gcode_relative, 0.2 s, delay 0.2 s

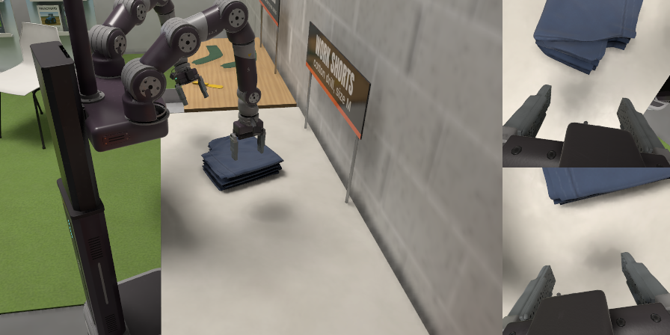R 408 -186 1011, 0 0 -100, 100 -1 0, 94. L 427 304 1014, 15 -53 -83, -99 -14 -8, 94. Base. Camera -300 -1406 1857, 43 72 -54, 87 -50 2

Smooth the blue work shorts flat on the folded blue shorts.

M2
